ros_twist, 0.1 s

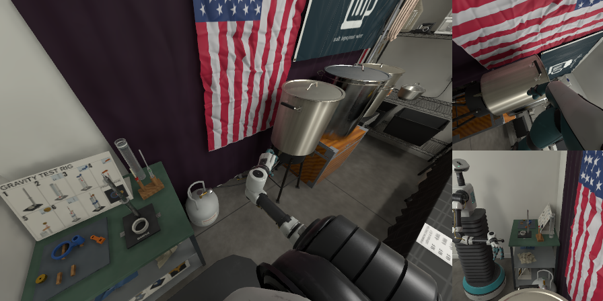R 381 -549 214, -3 -74 -68, 69 -50 52, 96, tips 15 -12 123, 24 105 124, 6 106 125, -10 40 66, -21 39 60. Base. Head -33 42. Camera 57 -56 799, 62 -40 -67, -55 -84 -1

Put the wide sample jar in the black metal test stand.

twist: {linear: {x: 0.008, y: 0.001, z: -0.003}, angular: {x: -0.02, y: 0.02, z: 0.00}}
gripper: {position: 0.096}
thumb: {thumb_x: 0.000, thumb_y: 0.000, thumb_z: 0.000}
index: {index_x: 0.000, index_y: 0.000, index_z: 0.000}
middle: {middle_x: 0.000, middle_y: 0.000, middle_z: 0.000}
ring: {ring_x: 0.000, ring_y: 0.000, ring_z: 0.000}
little: {little_x: 0.000, little_y: 0.000, little_z: 0.000}
cmd_vel: {linear: {x: 0.063, y: 0.148}, angular: {z: 0.51}}
head: {pan: 0.00, tilt: 0.00}
